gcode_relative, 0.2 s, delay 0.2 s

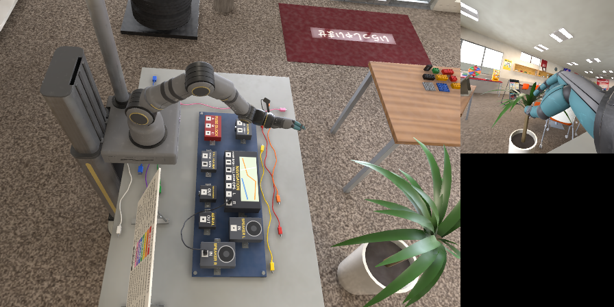R 658 9 213, 86 9 -51, 45 -62 64, 16, tips 13 19 104, 13 60 105, 5 37 62. Base. Camera 258 -711 1184, 10 51 -85, 99 -2 11

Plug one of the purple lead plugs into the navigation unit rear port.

G91 G1 X0.5 Y0.0 Z-0.3 A0.0 B0.0 C0.0 S15.8
M100 (base) -20.9 -3.4 1.8
